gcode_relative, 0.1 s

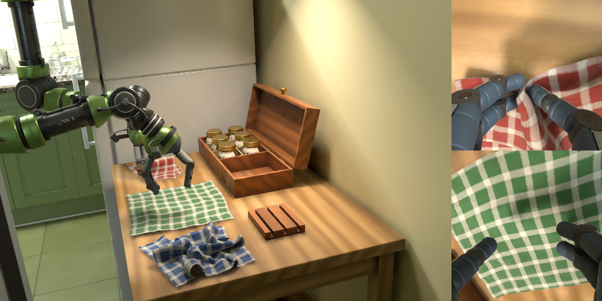R 434 -178 78, 8 -1 -100, -99 14 -8, 63, tips 0 -41 145, 12 39 147, -12 39 147. L 355 120 19, 0 -7 -100, -9 99 -7, 3, tips 0 10 145, 12 -10 147, -12 -10 146. Base. Camera 423 -1239 522, 14 93 -33, 98 -17 -7

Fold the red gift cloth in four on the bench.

T1 G91 G1 X0.0 Y0.0 Z0.0 A0.0 B0.0 C0.0 S63.3
T2 G91 G1 X0.1 Y-0.4 Z5.6 A0.0 B0.0 C0.0 S0.0
T2 M100 (thumb) 0.0 -1.5 -0.1
T2 M100 (index) 0.0 2.1 0.2
T2 M100 (middle) 0.0 1.5 0.0
